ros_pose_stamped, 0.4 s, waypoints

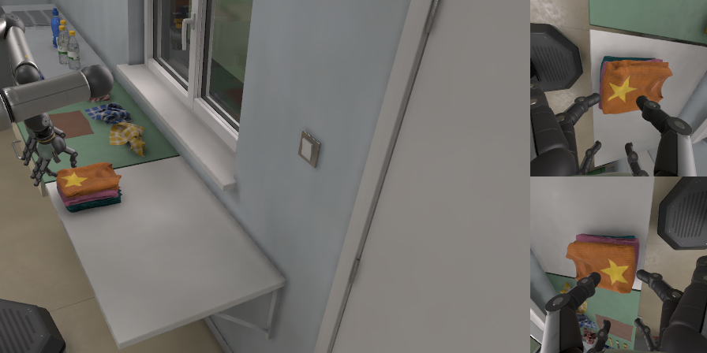R 371 0 964, 30 6 -95, -95 6 -30, 52, tips 0 -36 145, 23 103 129, 0 34 147, -23 101 130. L 380 133 965, 30 -10 -95, 95 -6 30, 52, tips 0 36 145, 23 -103 129, 0 -34 146, -23 -103 129. Base. Camera -116 -1586 2049, 57 61 -55, 78 -61 12
right_pose: {position: {x: 0.3709, y: -0.0002, z: 0.9637}, orientation: {x: -0.680, y: 0.716, z: -0.085, w: 0.132}}
right_gripper: {position: 0.0524}
right_thumb: {thumb_x: 0.0000, thumb_y: -0.0359, thumb_z: 0.1451}
right_index: {index_x: 0.0230, index_y: 0.1029, index_z: 0.1287}
right_middle: {middle_x: 0.0000, middle_y: 0.0342, middle_z: 0.1469}
right_ring: {ring_x: -0.0230, ring_y: 0.1013, ring_z: 0.1304}
left_pose: {position: {x: 0.3805, y: 0.1334, z: 0.9647}, orientation: {x: 0.722, y: 0.673, z: 0.077, w: 0.138}}
left_gripper: {position: 0.0523}
left_thumb: {thumb_x: 0.0000, thumb_y: 0.0357, thumb_z: 0.1450}
left_index: {index_x: 0.0230, index_y: -0.1028, index_z: 0.1290}
left_middle: {middle_x: 0.0000, middle_y: -0.0343, middle_z: 0.1465}
left_ring: {ring_x: -0.0230, ring_y: -0.1028, ring_z: 0.1289}
base: {forward: 0.0000, left: 0.0000, turn_left: 0.000}

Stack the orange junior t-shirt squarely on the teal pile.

right_pose: {position: {x: 0.3713, y: -0.0168, z: 1.0015}, orientation: {x: -0.683, y: 0.721, z: -0.052, w: 0.098}}
right_gripper: {position: 0.0532}
right_thumb: {thumb_x: 0.0000, thumb_y: -0.0364, thumb_z: 0.1453}
right_index: {index_x: 0.0230, index_y: 0.1036, index_z: 0.1280}
right_middle: {middle_x: 0.0000, middle_y: 0.0345, middle_z: 0.1469}
right_ring: {ring_x: -0.0230, ring_y: 0.1028, ring_z: 0.1289}
left_pose: {position: {x: 0.3826, y: 0.1433, z: 1.0021}, orientation: {x: 0.726, y: 0.678, z: 0.047, w: 0.105}}
left_gripper: {position: 0.0526}
left_thumb: {thumb_x: 0.0000, thumb_y: 0.0360, thumb_z: 0.1453}
left_index: {index_x: 0.0230, index_y: -0.1027, index_z: 0.1291}
left_middle: {middle_x: 0.0000, middle_y: -0.0342, middle_z: 0.1470}
left_ring: {ring_x: -0.0230, ring_y: -0.1034, ring_z: 0.1281}
base: {forward: 0.0001, left: -0.0002, turn_left: 0.000}
